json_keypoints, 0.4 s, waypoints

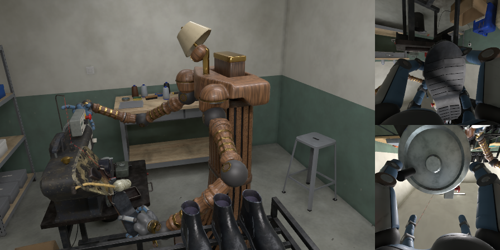R 806 -262 1232, 17 98 -1, -68 13 72, 195, tips 0 -116 176, 110 0 179, 0 110 179, -110 0 179. L 574 334 832, 41 -85 -34, 51 52 -68, 96, tips 0 78 178, 36 -9 177, -2 -38 178, -77 15 178. Base. Camera 634 1615 1823, -26 -90 -36, -96 29 -4
{"right": {"points": [785.5, -380.4, 1232.7, 880.0, -275.8, 1154.6, 732.6, -248.8, 1309.3], "thumb": [0.0, -116.3, 176.0], "index": [110.0, 0.2, 178.9], "middle": [0.0, 109.9, 178.5], "ring": [-110.0, 0.2, 178.8]}, "left": {"points": [525.6, 435.7, 873.0, 604.3, 364.0, 792.7, 544.4, 303.7, 872.1], "thumb": [0.0, 77.8, 178.0], "index": [36.0, -8.7, 177.2], "middle": [-1.5, -38.1, 177.9], "ring": [-77.2, 14.7, 178.3]}, "base": [0.0, 0.0, 0.000]}

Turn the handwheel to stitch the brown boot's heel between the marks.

{"right": {"points": [757.3, -376.8, 1282.6, 851.8, -272.2, 1207.8, 705.5, -245.2, 1356.6], "thumb": [0.0, -108.0, 179.0]}, "left": {"points": [543.3, 444.8, 866.3, 624.9, 368.6, 799.0, 559.0, 315.9, 855.6], "thumb": [1.0, 42.8, 172.2], "index": [0.8, 20.2, 154.3], "middle": [0.3, 3.9, 154.9], "ring": [-36.3, -23.1, 169.2]}, "base": [0.1, 0.1, 0.001]}
